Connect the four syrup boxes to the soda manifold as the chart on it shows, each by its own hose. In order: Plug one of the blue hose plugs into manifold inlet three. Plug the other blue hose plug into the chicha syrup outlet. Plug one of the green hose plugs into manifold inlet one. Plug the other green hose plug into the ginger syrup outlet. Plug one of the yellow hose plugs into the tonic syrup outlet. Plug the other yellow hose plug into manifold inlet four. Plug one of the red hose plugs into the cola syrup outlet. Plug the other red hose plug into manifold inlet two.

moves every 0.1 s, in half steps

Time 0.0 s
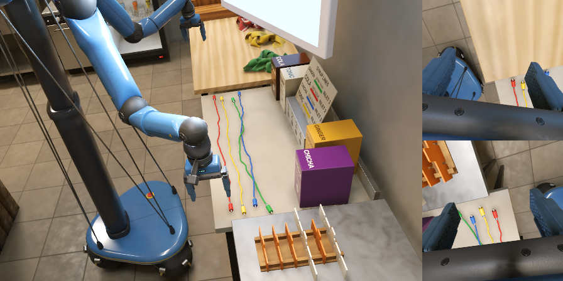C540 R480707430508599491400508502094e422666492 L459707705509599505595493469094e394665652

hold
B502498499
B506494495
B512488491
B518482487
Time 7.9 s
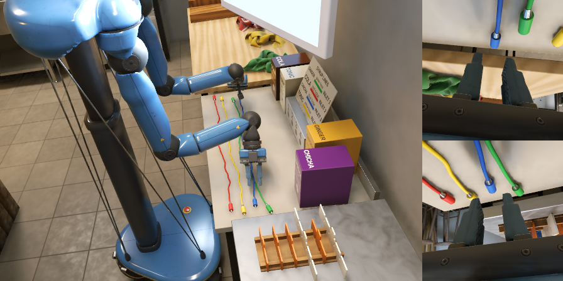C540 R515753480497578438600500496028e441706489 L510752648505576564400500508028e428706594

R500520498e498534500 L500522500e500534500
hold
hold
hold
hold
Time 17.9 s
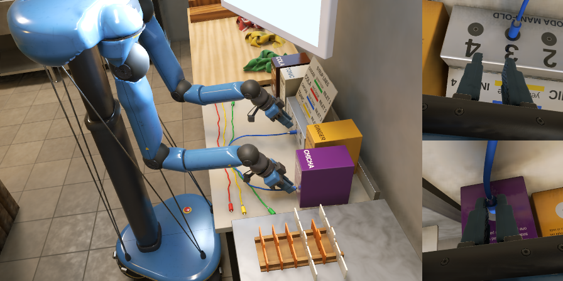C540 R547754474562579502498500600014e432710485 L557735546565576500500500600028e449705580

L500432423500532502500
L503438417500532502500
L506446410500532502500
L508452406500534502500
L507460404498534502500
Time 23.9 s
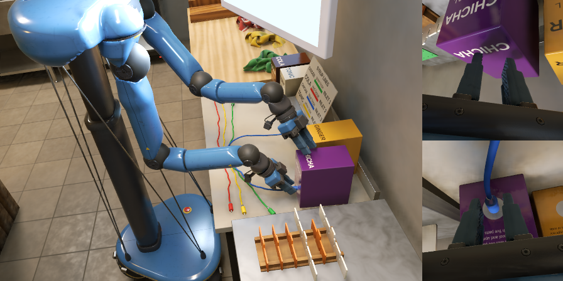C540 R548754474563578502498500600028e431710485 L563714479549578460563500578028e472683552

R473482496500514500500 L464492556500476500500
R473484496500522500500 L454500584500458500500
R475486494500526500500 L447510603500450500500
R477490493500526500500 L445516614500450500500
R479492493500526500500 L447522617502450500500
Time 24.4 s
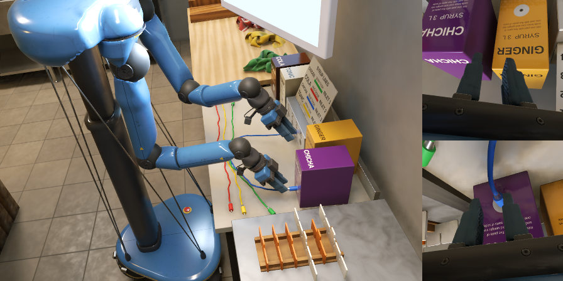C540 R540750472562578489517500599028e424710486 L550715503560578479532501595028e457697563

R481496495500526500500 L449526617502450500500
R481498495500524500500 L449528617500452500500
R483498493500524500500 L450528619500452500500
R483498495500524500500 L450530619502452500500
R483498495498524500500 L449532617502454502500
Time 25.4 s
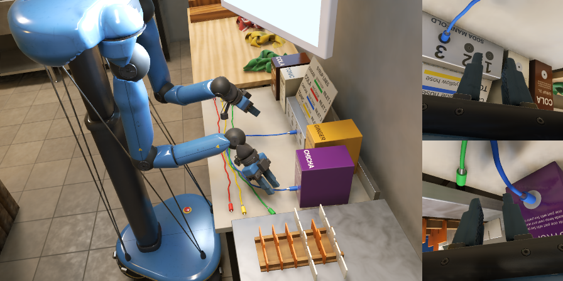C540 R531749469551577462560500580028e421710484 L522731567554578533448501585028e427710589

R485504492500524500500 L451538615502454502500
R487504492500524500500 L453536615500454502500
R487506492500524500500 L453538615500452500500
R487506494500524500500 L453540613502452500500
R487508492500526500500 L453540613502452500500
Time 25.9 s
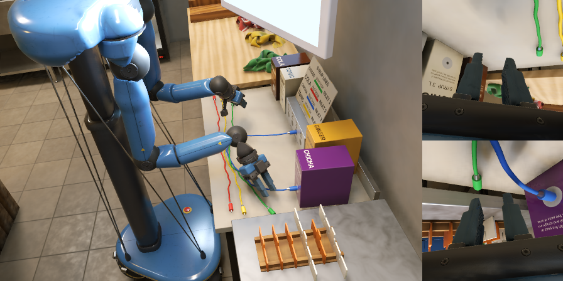C540 R527750467542577452575500566028e424710484 L511740595537578551419500558028e416710595

R488510490500526500500 L456542610500452500500
R490512489500526500500 L459544603500452500500
R495510491500522500500 L469538584502458500500
R497510492500518500500 L477532562502466500500
R499510492 L490524540500482500500
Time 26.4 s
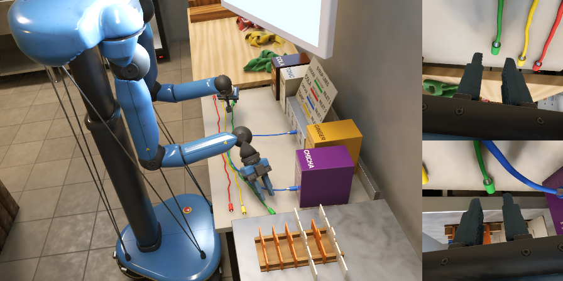C540 R524753465530577444589499546028e428710485 L499752623511578562401500517028e413710593

R501508494 L497516523500494500500
L499508508
L498502502
hold
hold
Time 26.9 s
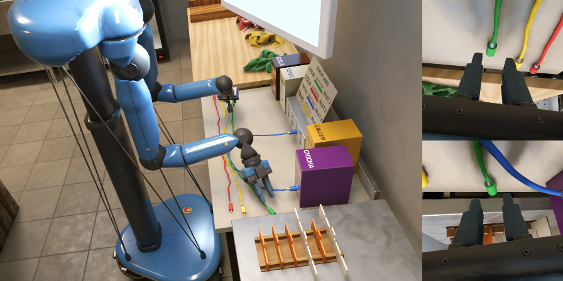C540 R525754464529577443589499545028e428710485 L499754626509578562401500514028e414710593

hold
hold
L502500500
L504500499
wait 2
L500500502
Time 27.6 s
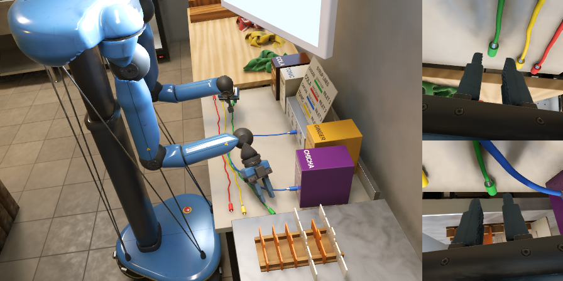C540 R525754464529577443589499545028e428710485 L499755626509578562401500514028e414710593

R501504496 L502506510
R504510489500498500500 L501516518500498502500
R507522483500496502500 L502528526
R509534478500494500500 L505534530500498500500
R509536480 L504532526
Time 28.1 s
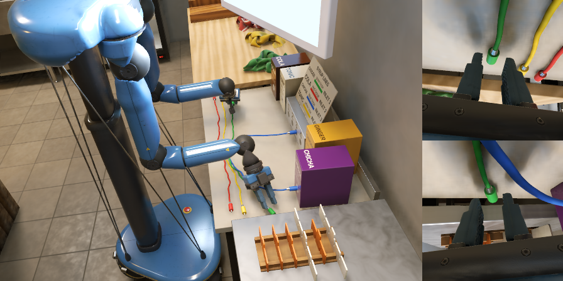C540 R526760460531577444588500548028e429710485 L500761632508578562401500512028e416710593

R506530485500498500500 L503524520
R504520489 L502516512
R503512493 L501510506
hold
hold
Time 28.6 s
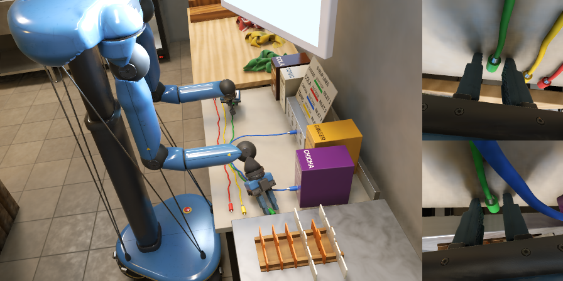C540 R527764458531577444587500548028e430710485 L501764635508578562401500513028e417710592

hold
R500500500500500500472 L498502502500500500472
hold
hold
hold
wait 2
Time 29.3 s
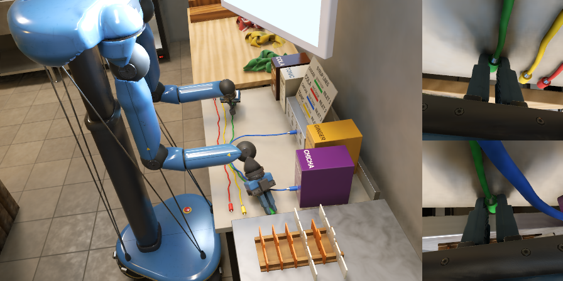C540 R527764458531577444587500548014e430710485 L500764635508578562401500513014e416710592

hold
hold
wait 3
R494492503 L510492498
R487480506500498500500 L522480497500502500500
R476462518500484500500 L543460489500514500500
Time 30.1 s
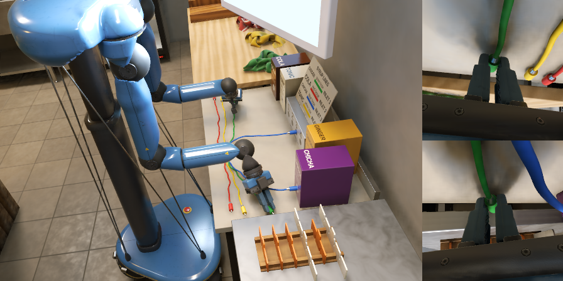C540 R525761459532577445586500550014e428710485 L504761634509578562401500514013e418710592

R472450529500470500500 L560446483500528500500
R474450539500458500500 L567444475500540500500
R481454547500450500500 L568452471500548500500
R492462550500446500500 L568460469500552500500
R502470552500446500500 L564468466500552500500
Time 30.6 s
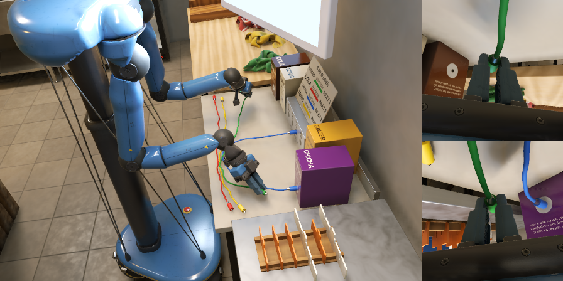C540 R520749471552577464557500582014e411708483 L522748627533578553415499553013e423710593

R511478555500446500500 L559476463500552500500
R519482556500446500500 L556482459500554498500
R529486554500448500500 L554486455498554498500
R539492555500450500500 L551490452498554500500
R553496555502452500500 L552496445500554500500
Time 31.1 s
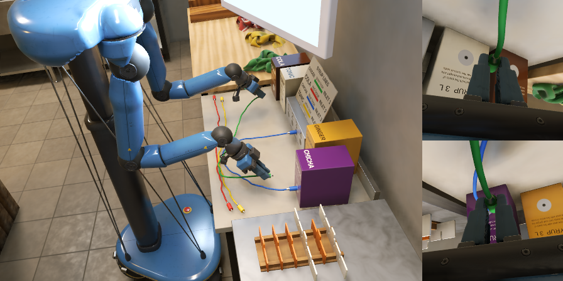C540 R527745484563577490516501599014e411708484 L536744616553578533448500585013e425710593

R567502554502456500500 L549504438500554500500
R586508547500470500500 L546510432500550500500
R597512538500486500500 L542514429500546500500
R591510526 L531516439498532500500
R575508517 L519512453498518500500
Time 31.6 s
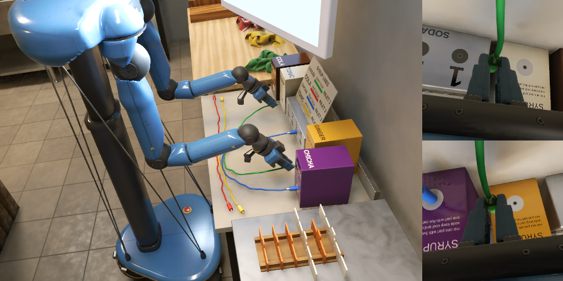C540 R550748496563577505492500600014e433710486 L548747598562578508488500599013e431710593

R550506508 L509508468
R529504502 L503504481
hold
R502498500 L500500498
hold
R500500500
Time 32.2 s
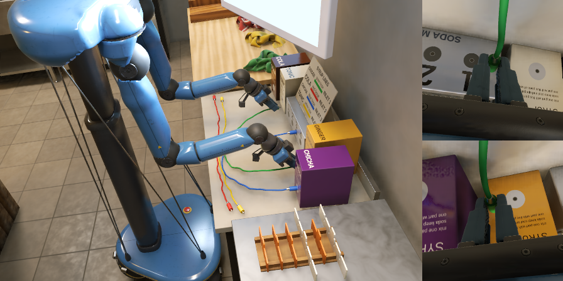C540 R557749497563577505492500600014e441710486 L549749593562578506491500600013e433710592

hold
hold
hold
R500500498
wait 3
R502508516500498500500 L506508487
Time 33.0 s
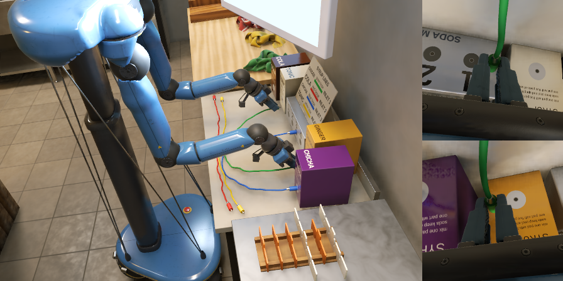C540 R557749497563577505493500600014e441710486 L549749593562578506491500600013e433710592

R507516531 L512516474500502500500
R512520537 L520520471
R511518535500498500500 L522520472
R512512526 L521512481
R513508516 L514506488
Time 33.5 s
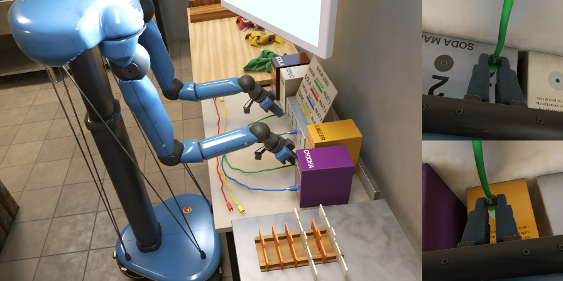C540 R560754505563577506491500600014e444709488 L554753587562578505492500600013e438709591

R511502508 L511502494
R509500503 L510500498
R508498501 L510498502
R510498500 L510500502
R514500502 L512500502
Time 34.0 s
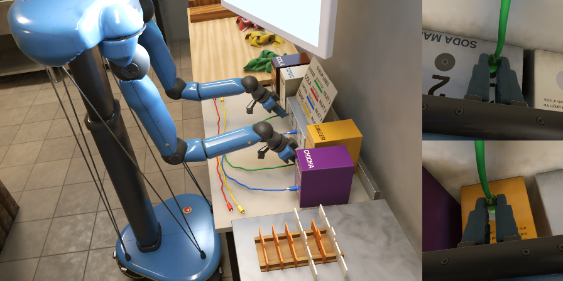C540 R563754506563577506491500600014e447709488 L557754586562578505492500600013e441708591

R516500501500500498500 L514498502502500498500
R523498503 L520498501
R529498502 L525496502499500496500
R533496503501500496500 L529494502
R537496504501500494500 L535494503501500494500
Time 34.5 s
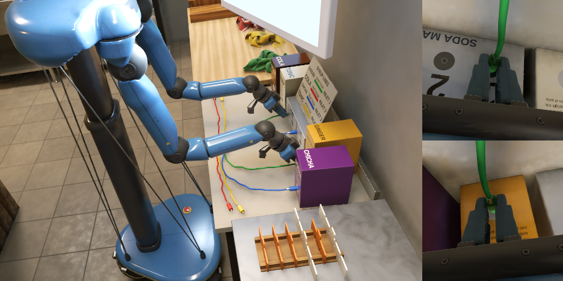C540 R564754506562578506491500600014e450708489 L558754586562578505492500600013e443708591

R543494503501500492500 L539492504
R547492505 L543492503501500492500
R547492505500500490500
L537492502
hold
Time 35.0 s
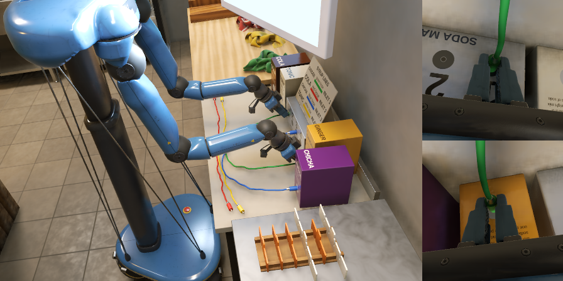C540 R565754506561579505491500600014e452708489 L559753586561579505492500600013e445707591

hold
R549492504
R556492506
R556492506502500488500
hold
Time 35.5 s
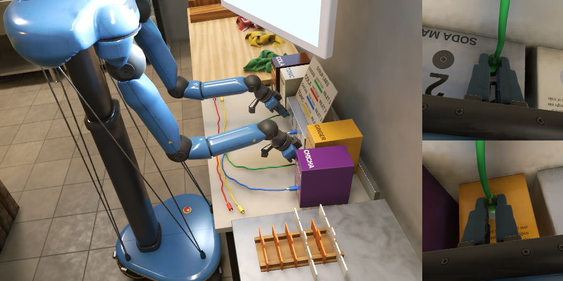C540 R566754506561579505491500600014e453708489 L559753586561579505492500600013e446707591

hold
R539494504502500488500 L527494502
R523496503500500490500 L516496501501500492500
R508498501501500492500 L504498499499500496500
R496500501501500494500 L494500499
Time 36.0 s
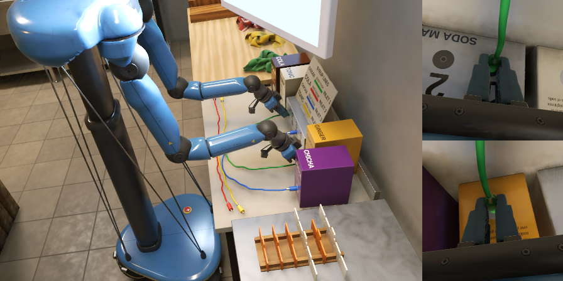C540 R566754506562578505491500600014e451708489 L559753586562578505492500600013e443708591

R496500501 L494500501
R496500501 L494500501
hold
hold
L498498500500500500500 B500500500
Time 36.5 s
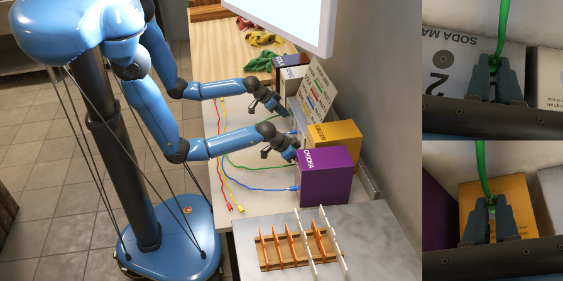C540 R566754506564577505491500600014e449709489 L559754586563577505492500600013e442708591

hold
hold
hold
R496500501500500502514 L498498500500500500514
hold
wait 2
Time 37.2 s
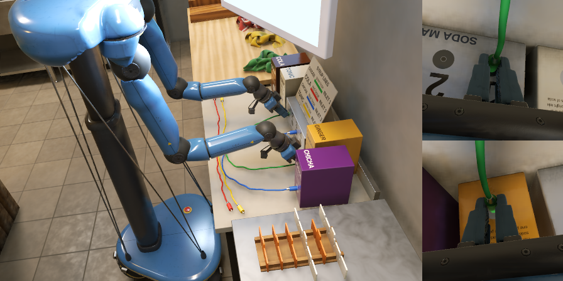C540 R566754507564577506491500600021e449709489 L559754586563577505492500600018e442708591

hold
hold
R498500498
R490490498 L488492502500500502500
R477478493 L472480504500498502500
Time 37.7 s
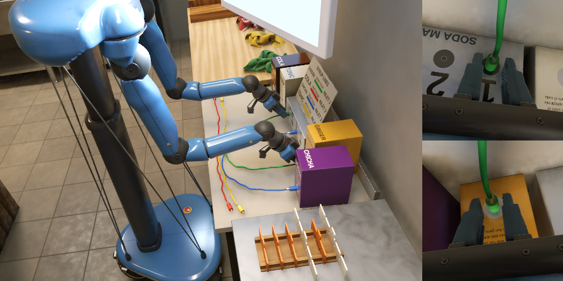C540 R564753506563577506491500600028e448709488 L558753586563578505492500600027e441708591

R457470486500516500500 L452470518500482500500
R437468475500536500500 L432468533500464500500
R426472469500548500500 L418472547500454500500
R421480464500552500500 L413480554500450500500
R421488460500554502500 L412488558500446500500
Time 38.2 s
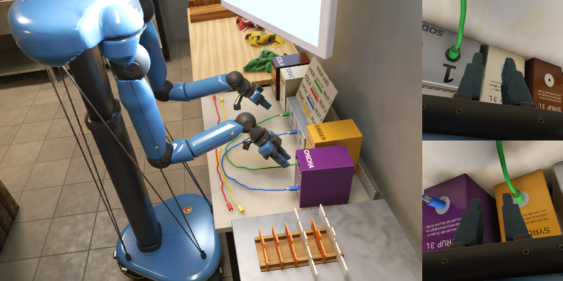C540 R545746498561577482528500596028e435710486 L537745598557578527456501590027e427710592

R421492458500554502500 L412494560500446502500
R420496456500554500500 L411498562500446502500
R420500456500554500500 L411502564502446500500
R420504456500554502500 L411504564502446500500
R421508458500554502500 L411506564500446502500
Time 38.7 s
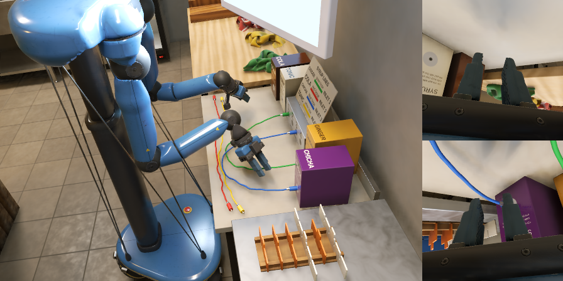C540 R523745487545578456571499570028e425710482 L513745615537578551418501558027e414710594

R422512455500554502500 L413512564500446502500
R426514455500554502500 L417516564500446500500
R430518456500554502500 L423518563500448500500
R437522457500552502500 L428520560500448502500
R449522461500546502500 L441522552500454502500
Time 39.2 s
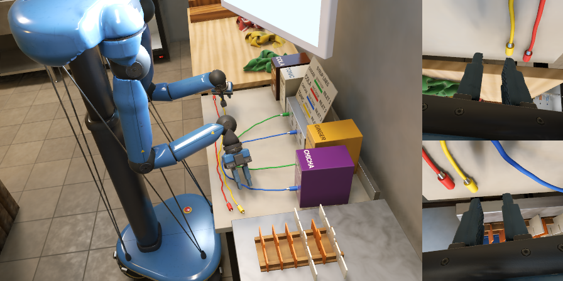C540 R504750475518579441596499527028e420709481 L491750631508578562401500512027e407709592

R465522467500538502500 L458524541500464502500
R480520477500522502500 L476522530500478500500
R492518485500508500500 L489518520500490500500
R497510492500502500500 L495510509
L498502502
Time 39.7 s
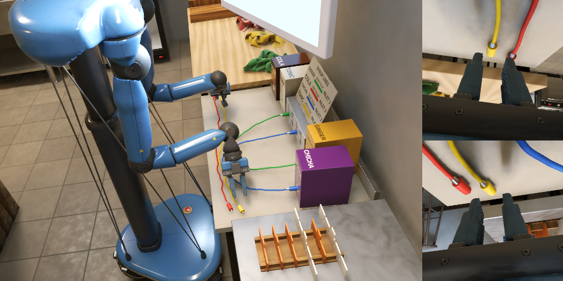C540 R500754470508579439599500513028e419709481 L487754637499578562400500498027e408709591

R500500500
hold
R500500500
hold
hold
R500498500
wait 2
R497498496500490500500 L502506510
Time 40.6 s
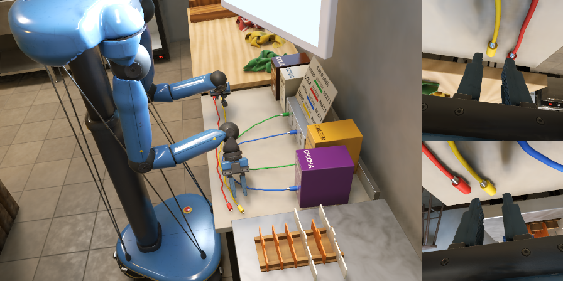C540 R500754470508579439599500513028e419709481 L487754637499578562400500498027e408709591

R493500491500478500500 L501516518502498500500
R492508485500464500500 L500524524502496500500
R495518481500456500500 L500530528500496500500
R501528480500470500500 L500532526
R505532483 L499528520
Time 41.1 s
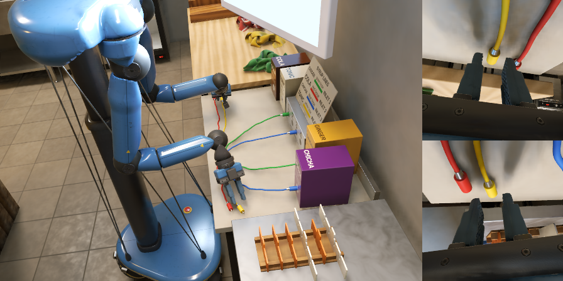C540 R499757466524579444592500540028e408707479 L487760643497578563400500496027e411710590

R506526489 L500520514
R505516495 L503512508
R504508497 L500506502
R504504497
R504502499
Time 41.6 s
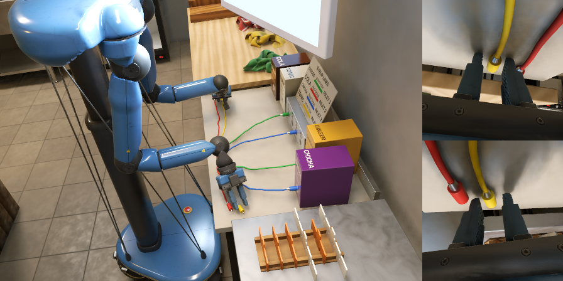C540 R501762464525579444591500541028e408707480 L487764646497578563400500496027e411710590

R504504501
R502508502
R500512500500500500472 L498502500500500500472
R500508500
hold
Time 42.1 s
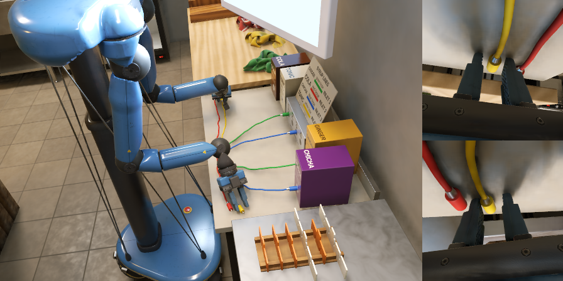C540 R501764464525579444591500541028e409707480 L487764646498578563400500496027e411710590

hold
hold
L502502502
hold
hold
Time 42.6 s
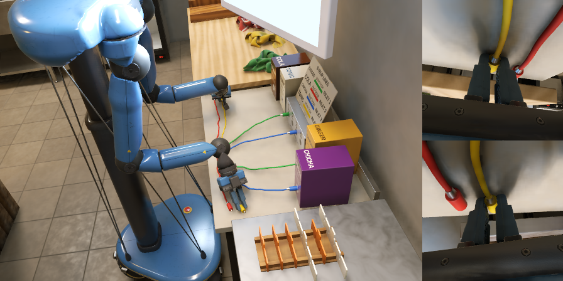C540 R501764464525579444591500541014e409707480 L487764646497578563400500496013e411710590

hold
R510492502 L512494500
R523482507500498500500 L526484498500502500500
R543466516500490500500 L548466495500512500500
R561454525500480500500 L568454492500524500500
